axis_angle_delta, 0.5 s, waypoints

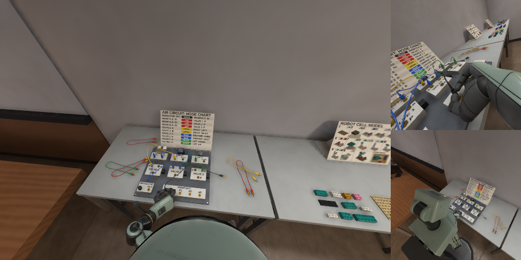R 440 199 56, 83 18 -53, 24 -97 5, 1, tips 24 41 129, 24 68 131, 8 54 76, -14 52 67. Base. Head 3 44. Camera 112 4 889, 72 4 -70, 5 -100 0

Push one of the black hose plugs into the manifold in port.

position: -0.2 -0.1 -0.9; gripper: 0.0; thumb: 0.1 2.0 -1.1; index: 0.4 -1.8 -1.2; middle: 0.1 0.0 0.1; ring: 0.0 -0.1 0.2
base: 0.0 0.0 0.0
